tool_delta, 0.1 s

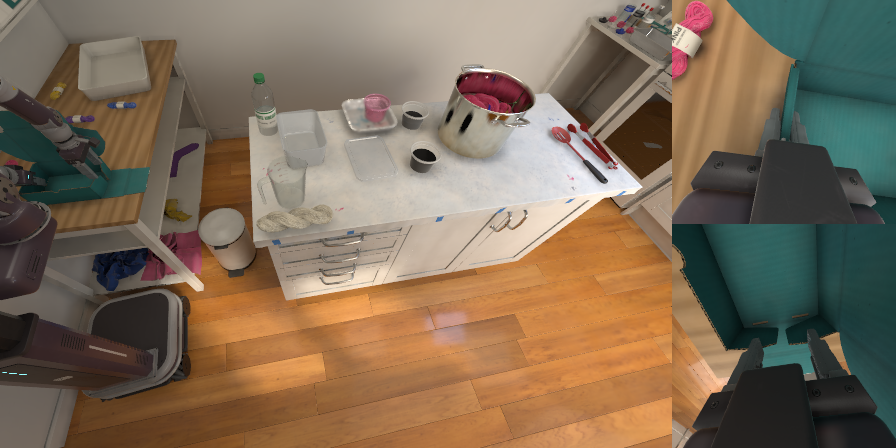R -884 823 753, 0 100 1, -21 -1 98, 64. L -1111 872 718, -17 83 53, 98 7 20, 14. Base. Camera 907, 4 84 54, 100 -4 0

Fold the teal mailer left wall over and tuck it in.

R500499507501500500501 L501499499499502499486 B500500500
